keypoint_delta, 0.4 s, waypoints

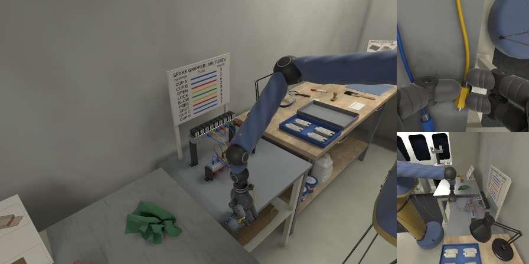R 144 936 681, 8 99 -9, 65 -12 -75, 5, tips 0 -14 159, 15 13 161, -15 13 161. Base. Camera 941, -4 54 84, 100 7 0

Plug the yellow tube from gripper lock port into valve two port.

R500500500503500497497501503t500498500i500491499m500501499 B500500500
